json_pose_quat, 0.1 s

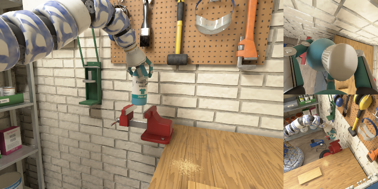R 883 253 1129, 57 27 -78, 49 -87 6, 59, tips 0 -58 145, 17 14 144, -28 17 145. Camera 559 -383 1171, 43 89 -17, 90 -43 2
{"arm": {"position": [0.883, 0.253, 1.129], "rotation": [0.058, -0.909, -0.250, -0.327], "gripper": 0.059, "thumb": [0.000, -0.058, 0.145], "index": [0.017, 0.014, 0.144], "middle": [-0.028, 0.017, 0.145]}}

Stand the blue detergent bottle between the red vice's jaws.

{"arm": {"position": [0.880, 0.249, 1.108], "rotation": [0.051, -0.900, -0.281, -0.328], "gripper": 0.044, "thumb": [0.000, -0.018, 0.138], "index": [0.006, -0.013, 0.131], "middle": [-0.015, -0.010, 0.134]}}
